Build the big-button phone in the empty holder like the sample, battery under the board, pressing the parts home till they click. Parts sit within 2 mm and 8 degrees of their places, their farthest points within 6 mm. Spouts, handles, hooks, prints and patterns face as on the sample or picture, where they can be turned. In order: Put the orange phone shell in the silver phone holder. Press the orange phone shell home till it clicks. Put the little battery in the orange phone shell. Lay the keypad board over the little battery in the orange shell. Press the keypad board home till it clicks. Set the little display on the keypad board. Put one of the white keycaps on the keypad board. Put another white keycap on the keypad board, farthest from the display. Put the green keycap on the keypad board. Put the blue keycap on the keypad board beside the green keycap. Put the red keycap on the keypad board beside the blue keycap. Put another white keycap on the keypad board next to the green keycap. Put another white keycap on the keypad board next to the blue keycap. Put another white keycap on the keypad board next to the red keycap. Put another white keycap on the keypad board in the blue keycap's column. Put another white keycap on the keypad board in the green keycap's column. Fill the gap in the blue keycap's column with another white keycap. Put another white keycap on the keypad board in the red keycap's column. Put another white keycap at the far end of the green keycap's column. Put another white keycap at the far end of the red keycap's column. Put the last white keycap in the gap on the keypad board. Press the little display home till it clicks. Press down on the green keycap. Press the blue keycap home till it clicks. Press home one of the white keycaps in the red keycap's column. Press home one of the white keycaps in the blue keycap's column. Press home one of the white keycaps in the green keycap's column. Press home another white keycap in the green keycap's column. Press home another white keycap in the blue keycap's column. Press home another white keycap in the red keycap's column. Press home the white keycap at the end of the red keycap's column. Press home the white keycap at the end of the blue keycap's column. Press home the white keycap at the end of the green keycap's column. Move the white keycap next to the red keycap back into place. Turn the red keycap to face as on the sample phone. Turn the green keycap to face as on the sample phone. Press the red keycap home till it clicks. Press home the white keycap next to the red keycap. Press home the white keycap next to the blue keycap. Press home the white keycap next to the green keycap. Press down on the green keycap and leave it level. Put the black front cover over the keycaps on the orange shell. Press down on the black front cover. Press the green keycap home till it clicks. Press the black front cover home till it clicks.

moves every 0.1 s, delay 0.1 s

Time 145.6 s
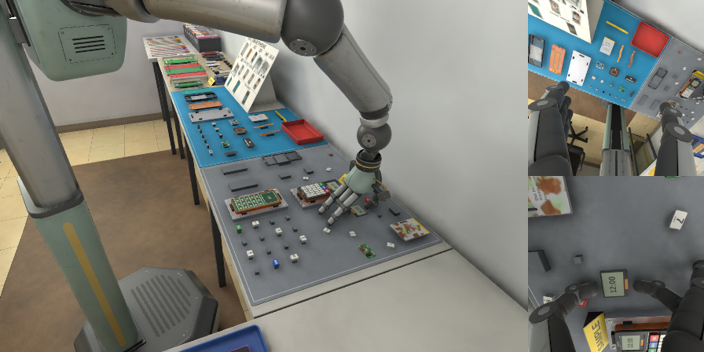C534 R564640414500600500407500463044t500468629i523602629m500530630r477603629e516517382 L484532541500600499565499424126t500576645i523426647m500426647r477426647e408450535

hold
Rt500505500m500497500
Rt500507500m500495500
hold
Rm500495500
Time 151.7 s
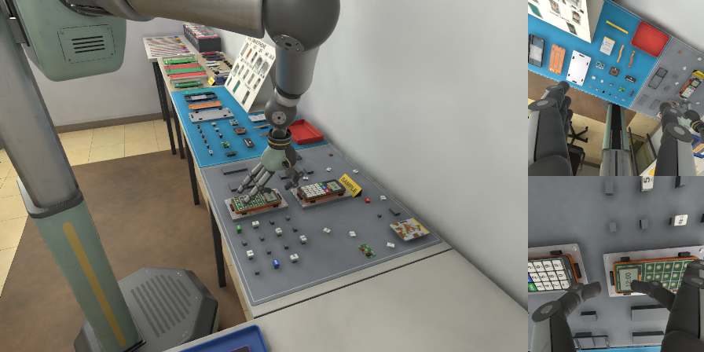C534 R509629423500600500407500464038t500471629i523600632m500527631r477602629e511511363 L484532541500600499565499424126t500576645i523426647m500426647r477426647e408451535

hold
R502498500500502500500t500502500i500503498m500498500
R509498501501506500500t500505500m500495500
R525499502502516500500t500505500
R541499502503527500500t500504500m500496500
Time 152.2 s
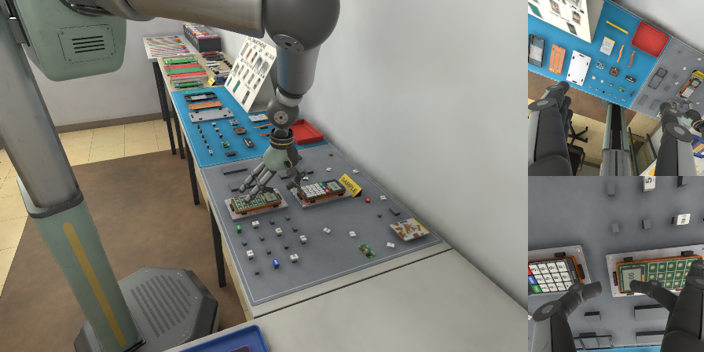C534 R511629423500600501405500468035t500473629i523601630m500525630r477602629e511511363 L484532541500600499565499424126t500576645i523426647m500426647r477426647e408451535

R553499503504535500500t500503500
R561499504505540500500t500504498i500498502m500490496r500498502
R565498504506542499500t500499500i500501500m500499500r500501500
R565498504506542498500t500500499m500499500
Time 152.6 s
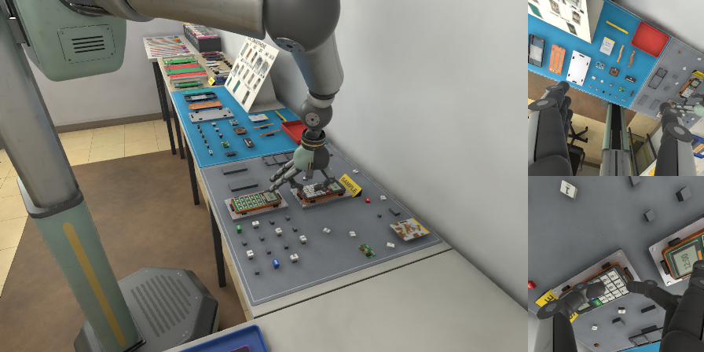C534 R534629425501600506402500518025t500477629i523602629m500519630r477602629e511512364 L484532541500600499565499424126t500576645i523426647m500426647r477426647e408451535

R564498504505542497500t500500501m500504502e509505524
R564498504504542496500t500501500
R561499504503541495500
R556503504502538495500
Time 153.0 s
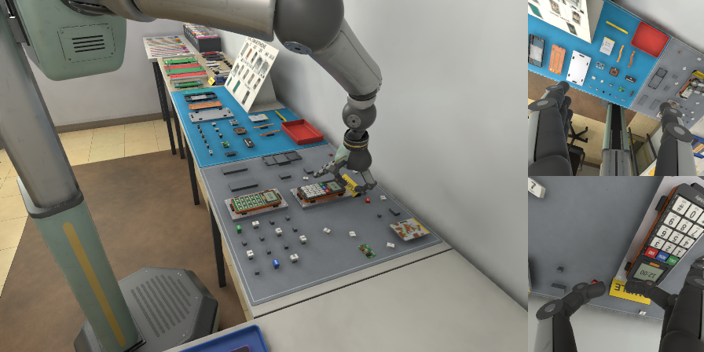C534 R563629427510599510433499574025t500477629i523602630m500520630r477602630e514514373 L484531541500600499565499424126t500576645i523426647m500426647r477426647e408450535

R544509503501529496500
R529514502501520497500
R513512501500511498500
R503507499
